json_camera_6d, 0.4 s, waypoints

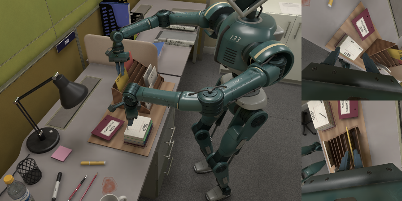R -173 -158 1437, 7 93 36, -94 -6 34, 13. L -103 72 1146, -15 50 86, -22 -86 46, 70. Base. Camera 1047, -2 -74 -67
{"right": {"position": [-0.173, -0.158, 1.437], "rotation": [-0.332, 0.365, -0.870, -0.940, -0.056, 0.336], "gripper": 0.013}, "left": {"position": [-0.103, 0.072, 1.146], "rotation": [-0.964, 0.124, -0.237, -0.224, -0.859, 0.461], "gripper": 0.070}, "base": [0.000, 0.000, 0.000]}

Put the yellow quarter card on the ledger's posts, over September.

{"right": {"position": [-0.171, -0.151, 1.442], "rotation": [-0.339, 0.366, -0.867, -0.936, -0.040, 0.349], "gripper": 0.013}, "left": {"position": [-0.103, 0.071, 1.146], "rotation": [-0.964, 0.124, -0.237, -0.224, -0.859, 0.461], "gripper": 0.070}, "base": [0.000, 0.000, 0.000]}
